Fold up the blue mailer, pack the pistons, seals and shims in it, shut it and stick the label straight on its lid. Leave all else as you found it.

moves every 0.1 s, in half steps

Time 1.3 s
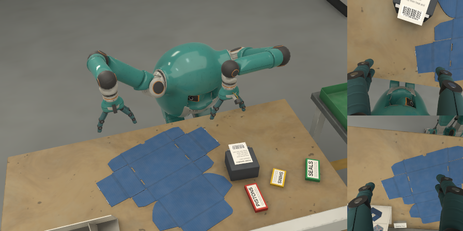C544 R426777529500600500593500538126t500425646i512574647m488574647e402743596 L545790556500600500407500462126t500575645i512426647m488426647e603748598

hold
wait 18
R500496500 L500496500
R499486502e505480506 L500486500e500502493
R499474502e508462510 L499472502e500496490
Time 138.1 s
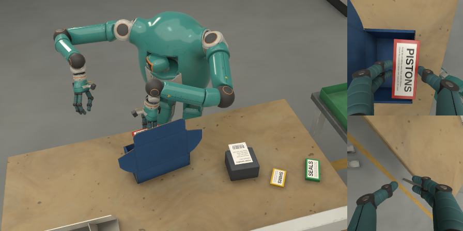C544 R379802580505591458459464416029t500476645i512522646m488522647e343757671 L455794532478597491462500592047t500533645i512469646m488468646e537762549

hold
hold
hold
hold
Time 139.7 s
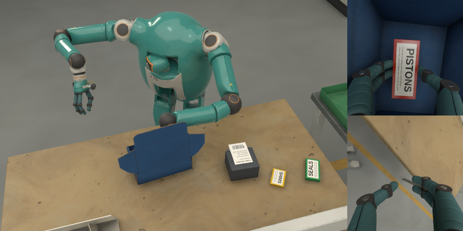C544 R379802580505591458459464416029t500476645i512522646m488522647e343757671 L467825515478597491462500593047t500533645i512469646m488468646e546776553

L500516500t500498500i500502500m500502500
L500504500t500501500i500499500m500499500
Lt500502500i500498500m500498500
Lt500503500i500497500m500496500
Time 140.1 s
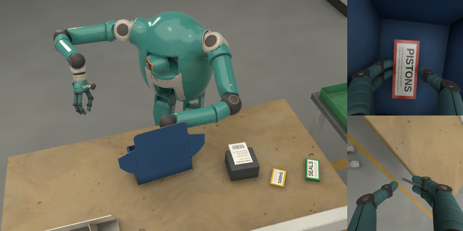C544 R379802580505591458459464416029t500476645i512522646m488522647e343757671 L467826515478597491462500593051t500535646i512467647m488467646e546777553

Lt500504500i500496500m500495500
L500500500t500504500i500495500
Li500495500
Li500495500
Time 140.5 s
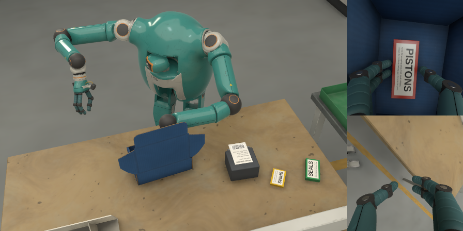C544 R379802580505591458459464416029t500476645i512522646m488522647e343757671 L467826515478597491462500593059t500539646i512463647m488463646e546777553

hold
Li500497500
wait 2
L500470503500498500500t500507500i500492499m500493500e505480496
L505436506499496502500i500491499e510464492
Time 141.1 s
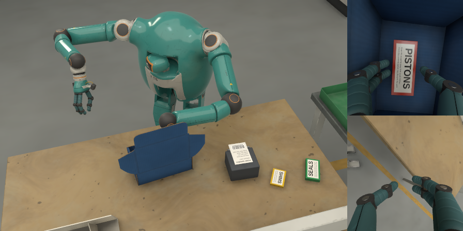C544 R379802580505591458459464416029t500476645i512522646m488522647e343757671 L467821515477597490461500592067t500542646i512457646m488460646e547776553

L521408515496494502500i500495500
L542400527494490501500t500502500i500497500
L568408535491486499500i500501500
L594432544490484500500i500502500
